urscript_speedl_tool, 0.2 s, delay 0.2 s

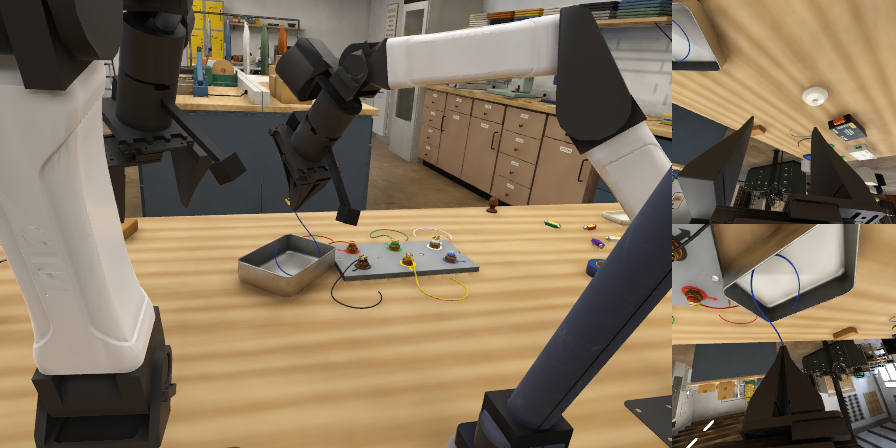R -48 230 692, -43 74 51, -76 1 -65, 2. L -199 181 509, -29 91 31, -69 3 -73, 75. Camera 338, 2 35 94, 100 -6 0

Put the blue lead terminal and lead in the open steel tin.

speedl(in_tool([0.072, 0.005, 0.115, -0.02, 0.12, 0.00]), a=5) # right
rq_move(255) # right
speedl(in_tool([0.000, 0.000, 0.000, 0.00, 0.00, 0.00]), a=5) # left
rq_move(0) # left
